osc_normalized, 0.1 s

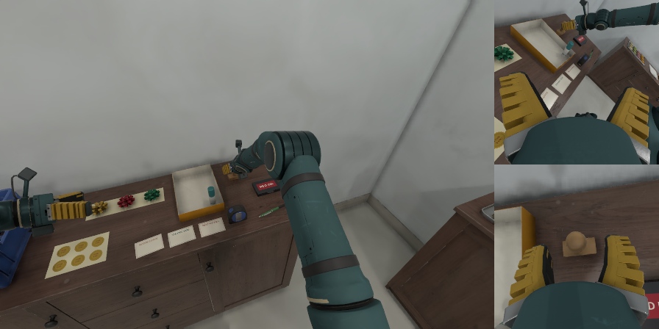R 793 -230 76, 69 1 -73, 2 -100 0, 63. L 579 227 272, 28 -89 -37, -81 -43 41, 87. Camera 91 -29 715, 72 -26 -65, -34 -94 0

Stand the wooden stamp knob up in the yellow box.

[0.030, 0.000, -0.031, 0.000, 0.000, 0.000, -0.42, 0.000, 0.000, 0.000, 0.000, 0.000, 0.000, -1.00]
